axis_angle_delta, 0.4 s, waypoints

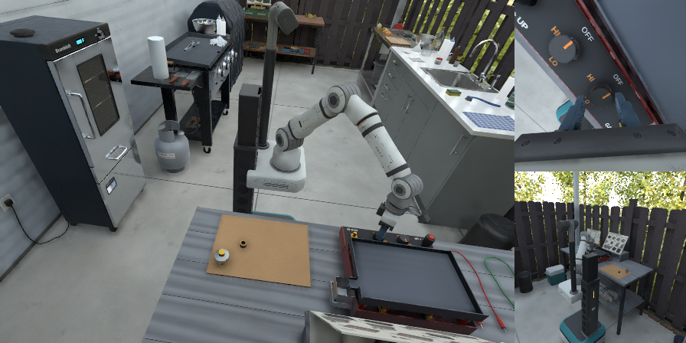R 408 -482 957, 0 -1 -100, -52 -85 1, 45. Base. Camera -45 -1158 1726, -3 78 -63, 99 9 7

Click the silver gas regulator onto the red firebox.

position: -2.0 -0.2 5.0; rotation: 0.78 0.62 0.04 0.2; gripper: 6.6
